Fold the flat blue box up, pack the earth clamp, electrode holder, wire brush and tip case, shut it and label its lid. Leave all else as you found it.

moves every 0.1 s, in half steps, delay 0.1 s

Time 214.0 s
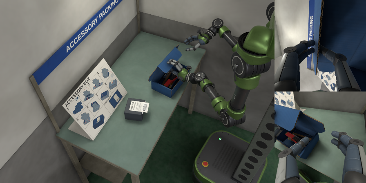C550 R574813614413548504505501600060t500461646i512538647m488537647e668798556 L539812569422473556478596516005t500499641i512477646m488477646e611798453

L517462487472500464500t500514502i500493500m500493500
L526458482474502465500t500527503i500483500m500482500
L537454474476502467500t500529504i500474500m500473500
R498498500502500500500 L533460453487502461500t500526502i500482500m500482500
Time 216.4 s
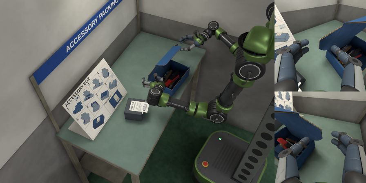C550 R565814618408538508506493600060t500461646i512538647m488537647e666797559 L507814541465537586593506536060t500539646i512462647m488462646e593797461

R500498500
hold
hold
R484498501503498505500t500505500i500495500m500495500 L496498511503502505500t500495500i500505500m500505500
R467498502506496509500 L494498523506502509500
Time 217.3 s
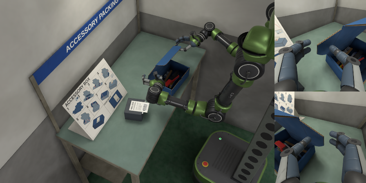C550 R557814616406533506503490599046t500468646i512531647m488531647e663796561 L507814547465533588594510534046t500532646i512469647m488469647e592797463

R496496489499500496500t500505500i500494500m500495500 L508496510494500497500t500495500i500505500m500505500
R497496495496502489500t500505500i500494500m500495500 L504496503491500494500t500495500i500505500m500505500
R498496500495502485500t500505500i500494500m500495500 L500496500487498492500t500495500i500505500m500505500
R498496500495504483500t500505500i500494500m500495500 L500498500485496491500t500495500i500505500m500505500
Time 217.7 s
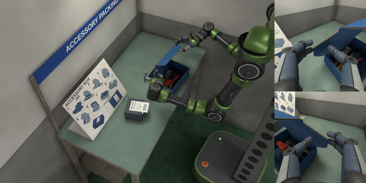C550 R557814615408538506503491600034t500474646i512524647m488525647e662796561 L508814549466538586594509533034t500526646i512474647m488474647e591796464

R500496498495504483500t500505500i500494500m500495500 L500496500485496491500t500495500i500505500m500505500
R503496496495504483500t500505500i500494500m500494500 L504496501485496491500t500495500i500505500m500505500
R503496496495506483500t500505500i500494500m500494500 L504494499486494489500t500495500i500505500m500505500
R503496496495506483500t500505500i500494500m500499500 L506496499486494489500t500499500i500505500m500502500
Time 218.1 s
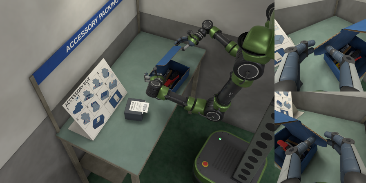C550 R557813615412548507505493600022t500480646i512517647m488520647e661796562 L508814549466547581593506535024t500520646i512480647m488479647e590796464

R501496494495508485500t500505500i500494500 L504496499486492489500i500505500m500500499
R501496494495508485500t500501500i500494500 L506496499485492491500i500505500
R503496493495510485500i500494499 L508496499487490492500i500505500
R504496491497510485500i500494499 L511496498487490492500i500505500
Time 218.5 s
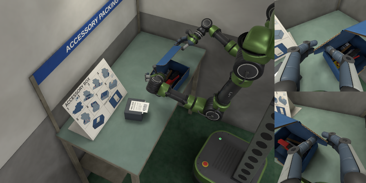C550 R557813614418556510509496600017t500483646i512510647m488522648e660796562 L509814549466556575592504539022t500520646i512486647m488478646e590796465

R506496489496510487500i500494500 L513498496489490494500i500505500m500499500
R506496487498512489500t500501500i500498500m500497499 L515498497491488494500i500505500
R509498485498512489500t500508497i500497498m500491497 L517498497491488494500i500505500
R507498485498512491500t500515494i500492495m500486495 L517496497491488494500i500505500
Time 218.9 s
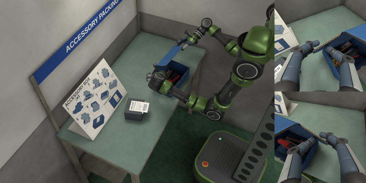C550 R558813612423562514515497599013t500484645i512506646m488522647e661796560 L511814548463562569589503545020t500520646i512491647m488475647e592796465

R504498489497510493500t500519491i500489493m500481493 L513496498t500496499i500502499m500503499
Rt500516493 Lt500489496i500506496m500509497
Ri500491496 L504500499498498500500t500483493i500510494m500515496
Rm500487495 L502500498500498500500t500484493i500511495m500515496
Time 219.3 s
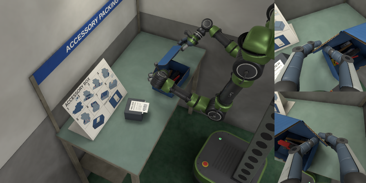C550 R558813611425565516519497598003t500489643i512502644m488516645e662797559 L512814548462565566588503548009t500513643i512497644m488478646e593797465

Ri500490496m500488496 L502498498i500510496m500515496
hold
Lt500487495i500510496
Ri500489494 Lm500510497
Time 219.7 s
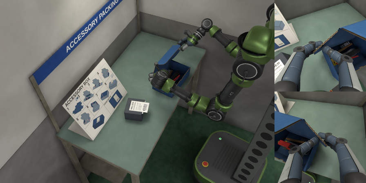C550 R558813611425565516519497598002t500490643i512502644m488515645e662797559 L512814548462565566588503548005t500512643i512498644m488482645e593797465

Li500510495
R504498499
Lt500486494i500511494m500511496
R505498497
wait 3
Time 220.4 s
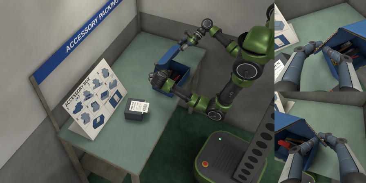C550 R558813611425565516519497598002t500490643i512502644m488515645e662797559 L512814548462565566588503548005t500512643i512499645m488482646e593797465

R504498491500508500500 L513500496500492500500
R506498481500514500500 L525500497500484500500
R507500473500520500500t500512495i500488493 L537502499500478498500
R504498470498522500500 L538500501500476498500i500513494
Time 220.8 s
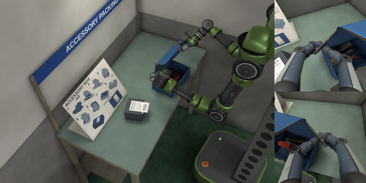C550 R559814609427565521525497597000t500491643i512503644m488514645e664797556 L515814548457565563584502554001t500509642i512498645m488484645e598798463

R500498469498522500500i500486493m500490497 L539498507500476498500t500489495i500514493m500509497
R493496470498522500500 L538498513500478498500t500490496i500516492
R491498470498522500500i500484492m500493498 L539498519500478498500i500517491m500506499
R489498470498522500500 L538498523500478498500t500489495i500518490m500503499
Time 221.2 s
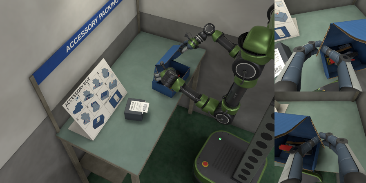C550 R558814605431566530538498592000t500491643i512504645m488510644e668798551 L521814550450566556576501565000t500509643i512496646m488490643e605798460

R487498469498522500500i500482491m500496499 L536498525500478498500i500520489m500501500
R485498471498522500500 L533498529500480498500t500490495i500519490m500505498
R483498472498520500500i500481490m500499500 L529498532500480498500t500490496
R482500474500520502500 L526500533500480498500i500519491
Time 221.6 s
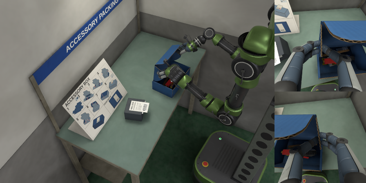C550 R557813601436566538551499586000t500491643i512505645m488508644e671798548 L525814554443566549566500575000t500510643i512493647m488494642e608798458

R495506475506512511500t500511495i500482490m500495497 L529508520509488508500
R511516474514506521500t500511496i500483491 L534520502517496519500
R526526470523500531500 L541532485522502533500
R532532469530498538500t500511495i500481490m500498499 L544538480528502538500
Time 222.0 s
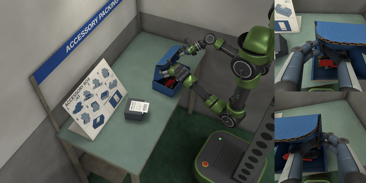C550 R557815597432557546556499583000t500490644i512507645m488505642e679798543 L529816555434556550560500580000t500510644i512490648m488495642e614798452

R534536472531498542500 L542544479529502542500
R531540473531498542500 L538548481529504542500t500490495i500524488
R529542477529498540500 L534552482527504540500
R524542480530500536500 L529552485526502535500
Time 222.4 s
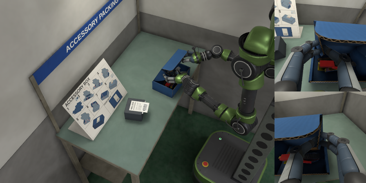C550 R563821593421530553556499583000t500490644i512507645m488505642e692797536 L535821551424529558561501580000t500509644i512489648m488495642e623796441

R521542484528500534500 L525552488524502535500
R517542485526500533500 L520554490522502535500
R514536490523500529500 L516548493519502530500
R509522496517500519500 L509534496t500491496i500525488
